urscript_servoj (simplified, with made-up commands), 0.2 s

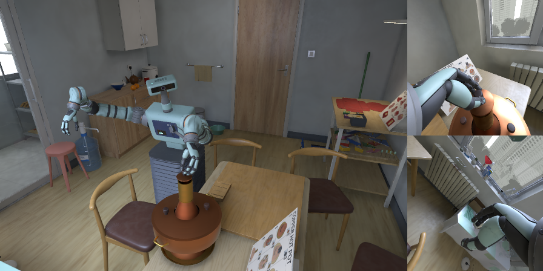R joints 110 72 -52 83 117 -113 71, 620 -279 1133, 0 0 -100, 100 1 0, 41, tips 13 12 104, 18 66 106, 3 66 105. L joints 100 55 -16 43 59 -99 95, 752 453 1134, 50 -26 -83, -48 -88 -1, 13, tips 13 -26 104, 18 -51 106, 3 -53 105. Torso joints 140. Base. Camera 1478 842 1658, -84 -35 -42, -38 92 -1
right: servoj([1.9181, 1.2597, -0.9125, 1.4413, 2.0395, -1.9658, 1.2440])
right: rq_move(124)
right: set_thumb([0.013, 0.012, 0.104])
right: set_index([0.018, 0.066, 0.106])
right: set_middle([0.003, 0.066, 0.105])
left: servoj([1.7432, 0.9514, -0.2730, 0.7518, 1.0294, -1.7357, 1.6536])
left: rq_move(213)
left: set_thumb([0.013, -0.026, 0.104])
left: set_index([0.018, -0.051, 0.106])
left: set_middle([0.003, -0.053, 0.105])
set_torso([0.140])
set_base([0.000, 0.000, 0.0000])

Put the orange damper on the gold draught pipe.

left: servoj([1.7234, 0.9482, -0.2801, 0.7637, 1.0235, -1.7472, 1.6506])
left: rq_move(255)
left: set_thumb([0.014, -0.036, 0.102])
left: set_index([0.018, -0.044, 0.104])
left: set_middle([0.003, -0.049, 0.104])
set_base([0.000, 0.000, -0.0004])
